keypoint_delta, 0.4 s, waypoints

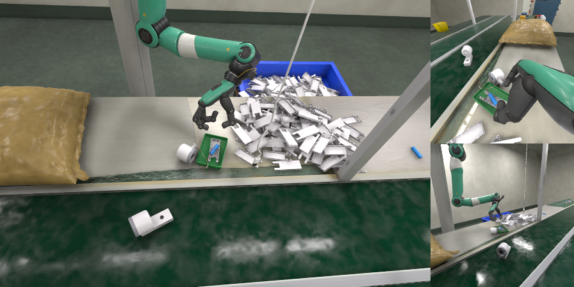R 52 700 602, 13 85 -52, -99 7 -13, 26, tips 24 26 133, 25 90 135, 9 54 93. Camera 1532, 6 79 61, 100 -7 0

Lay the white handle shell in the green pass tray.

R489472503528496512522501499t500500500i500500500m500500500
